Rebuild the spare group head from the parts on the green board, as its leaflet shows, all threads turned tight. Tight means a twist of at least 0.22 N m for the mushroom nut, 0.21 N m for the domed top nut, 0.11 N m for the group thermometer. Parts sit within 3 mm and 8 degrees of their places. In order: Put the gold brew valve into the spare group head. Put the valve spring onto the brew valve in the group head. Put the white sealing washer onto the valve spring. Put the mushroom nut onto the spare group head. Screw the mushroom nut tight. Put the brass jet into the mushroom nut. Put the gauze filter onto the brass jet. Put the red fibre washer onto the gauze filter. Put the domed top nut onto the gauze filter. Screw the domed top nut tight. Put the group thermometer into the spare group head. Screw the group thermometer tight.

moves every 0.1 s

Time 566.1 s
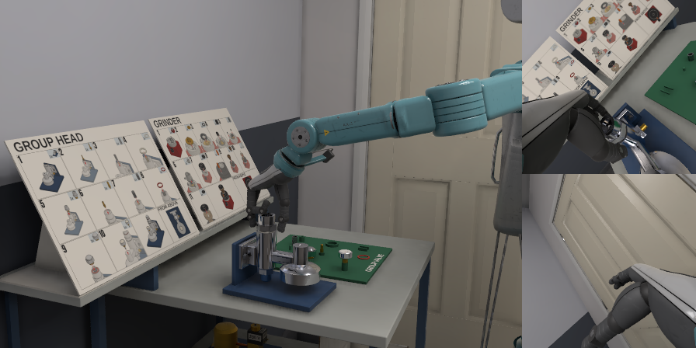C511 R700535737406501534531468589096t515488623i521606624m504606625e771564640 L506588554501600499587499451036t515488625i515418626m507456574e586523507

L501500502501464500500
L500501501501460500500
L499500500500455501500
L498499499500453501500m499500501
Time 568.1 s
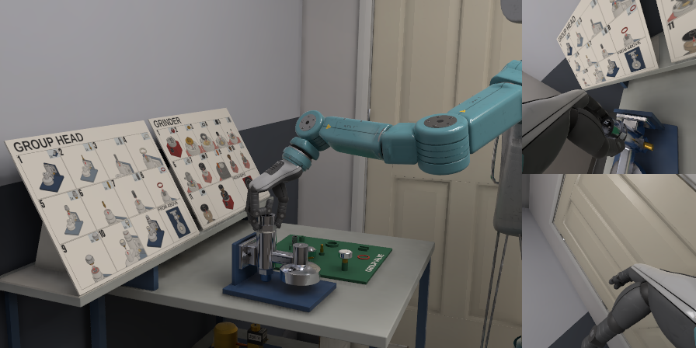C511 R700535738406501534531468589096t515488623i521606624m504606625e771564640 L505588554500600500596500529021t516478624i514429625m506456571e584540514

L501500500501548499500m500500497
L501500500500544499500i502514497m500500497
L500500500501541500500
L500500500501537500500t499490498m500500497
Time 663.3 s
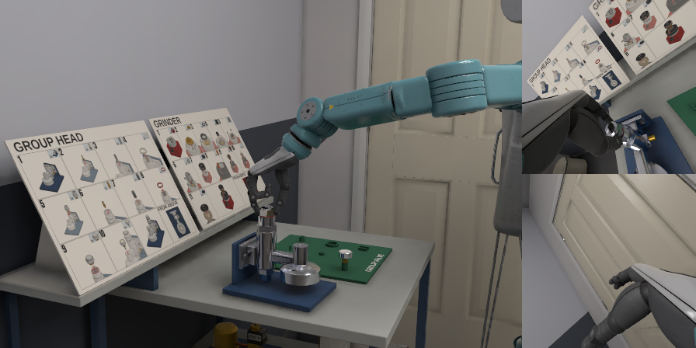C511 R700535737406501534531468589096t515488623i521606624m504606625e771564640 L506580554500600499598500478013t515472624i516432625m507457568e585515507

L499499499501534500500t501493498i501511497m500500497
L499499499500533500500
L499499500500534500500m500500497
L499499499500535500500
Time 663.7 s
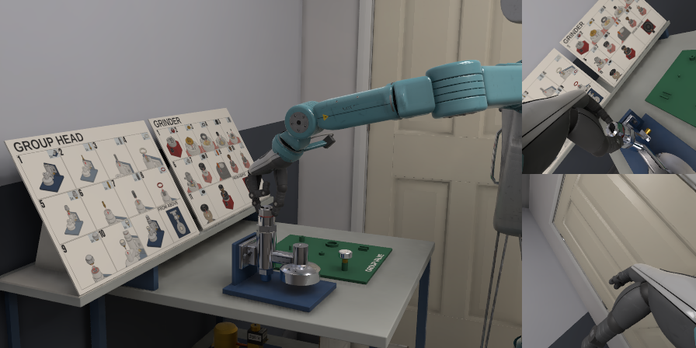C511 R700535737406501534531468589096t515488623i521606624m504606625e771564640 L505580554500600499576499435013t516473624i515433625m507457565e586515507

L500499499500535500500
L500499499500537500500t499491498m500499499
L501499500500532500500t500495499i501506499
L501499501500519500500t499500500i500501500m500500501
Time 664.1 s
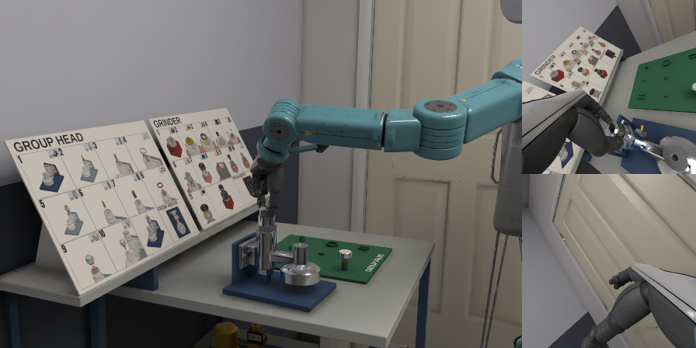C511 R700535737406502534531468589096t515488623i521606624m504606625e771564640 L505580554500600501539500408014t516473624i515433625m507456564e581533514

L501499500499507501500t500501500i500499500m500501501
Lt500502500i500499500
Lt500502500i500498500
Lt500503500i500498500
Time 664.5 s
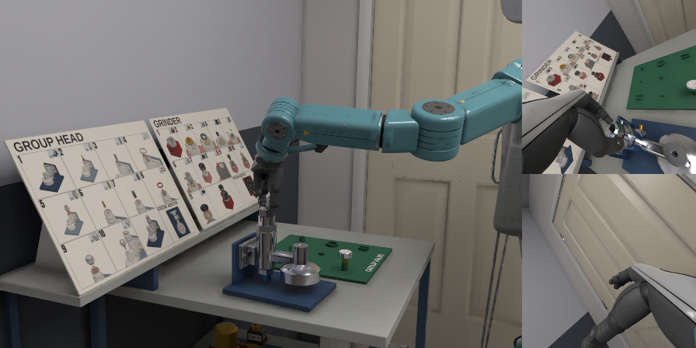C511 R700535737406501534531468589096t515488623i521606624m504606625e771564640 L505580554499600500536500407017t516476624i515431625m507457565e580534516

Lt499506500i500493500m500500503
L500501500500498500500t499506500m500500506
L500501500500493500500m500500506
L499500499500483499500m499500506
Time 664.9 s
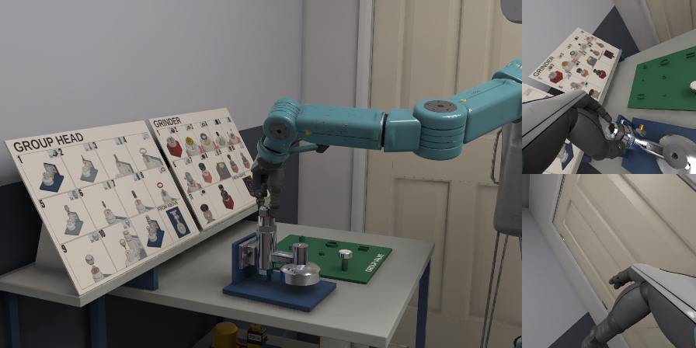C511 R700535738406501534531468589096t515488623i521606624m504606625e771564640 L505580554500600500543500410026t515482624i515424625m507457570e581533514

L499500499500470500500
L500500499500463500500t500501500
L501499502501464500500m500499501
L500499502501467500500t500499500i500501500m500499501
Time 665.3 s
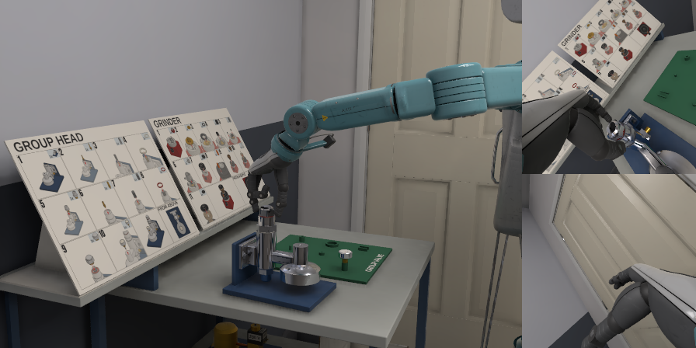C511 R700535737406501534531468589096t515488623i521606624m504606625e771564640 L505580554500600499581499442027t515482624i515424625m506457573e585516507

L500501502501468500500t500495500i500505500
L500501501501469500500e497483505
L500500501501470500500t500496500i500505500e499505500
L499499500501475501500t500496500i500505500
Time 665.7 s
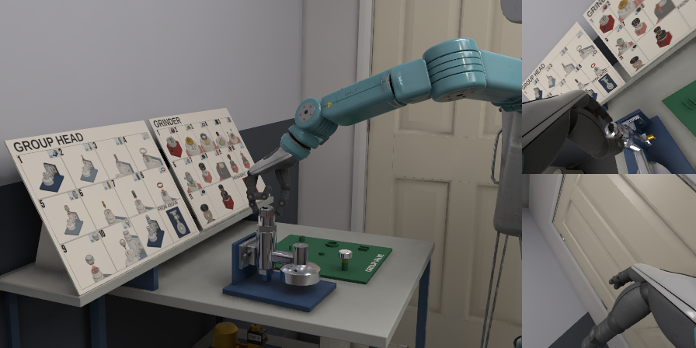C511 R700535737406501534531468589096t515488623i521606624m504606625e771565640 L506580554500600500598500481020t516478624i515429625m506456574e585507508

L499499499500483501500i500505500
Lt500496500i500505500
L500500500500499500500t500496500i500505500
L500500500500504500500i500501500
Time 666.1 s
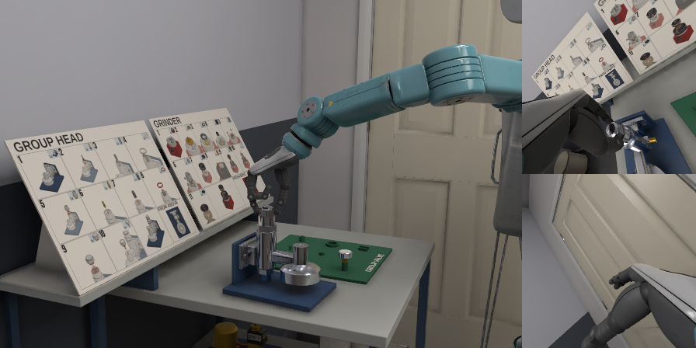C511 R700535737406501534531468589096t515488623i521606624m504606625e771564640 L505580554500600500599500490015t516474624i515433626m506456574e584510508

L500500500500509500500t499499500i500504499
L500500500500514500500t500495499i501508498m500500498e501498499
L500500500500517500500t500491498i501512497m500500497
L500500500500515500500i502511497m500500497
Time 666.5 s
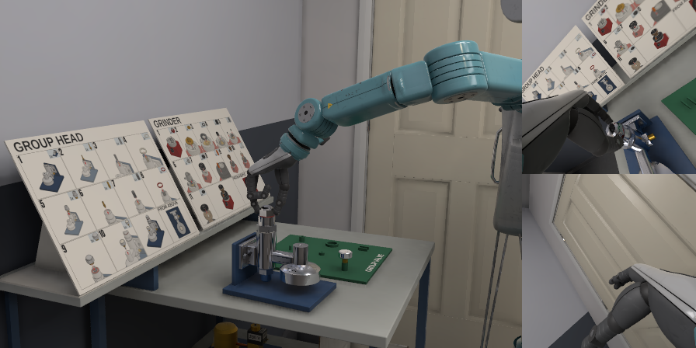C511 R700535737406501534531468589096t515488623i521606624m504606625e771564640 L505580554500600500595500470014t516474624i515434625m506456572e585508508

L500500500500511500500t500493498i501508498
L500500500500507500500t500498500i501502500m500500501
L500500500500504500500t500501500i500499500m500500502
Lt500502500i500498500
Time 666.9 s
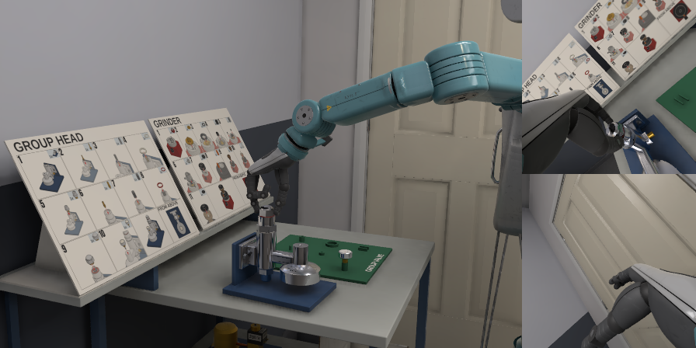C511 R700535737406501534531468589096t515488623i521606624m504606625e771564640 L505580554500600500592500461016t516475625i515432626m506456572e585509507

Lt500502500i500498500
Lt500503500i500498500
Lt500505500i500494500
Lt499506500i500493500m500500501
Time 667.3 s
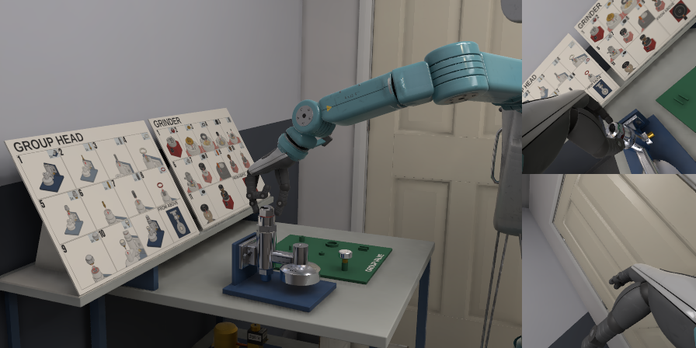C511 R700535737406501534531468589096t515488623i521606624m504606625e771564640 L505580554500600500592500461022t516479625i515428626m506456573e585509507

L500500500500495500500
L501500500500488500500
L501500500500476499500e500517497
L500500500500465500500e502551497
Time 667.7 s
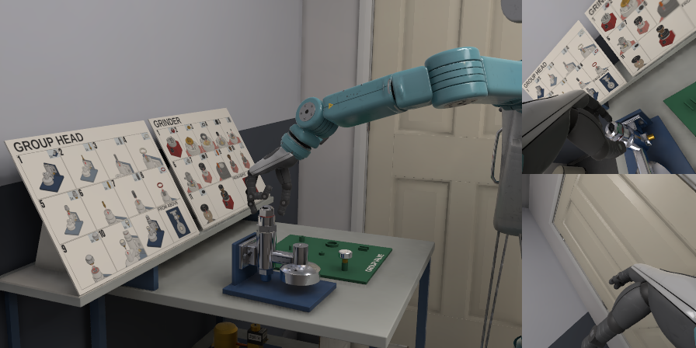C511 R700535738406501534531468589096t515488623i521606624m504606625e771564640 L506580554501600500599499485027t515482625i515424626m506456574e585511507

L499500499500461501500
L499499500500463501500
L500500501500465500500
L500500501500465500500
